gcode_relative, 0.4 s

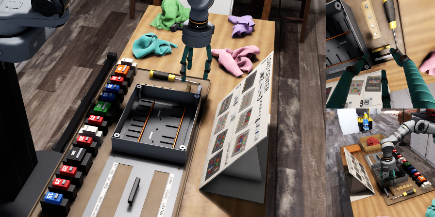R 690 102 950, -1 0 -100, -42 91 0, 78. Base. Camera 838 -1136 1837, -15 75 -65, 97 22 3

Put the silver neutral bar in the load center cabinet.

G91 G1 X15.4 Y5.2 Z-35.3 A-0.3 B-0.1 C4.0 S77.7
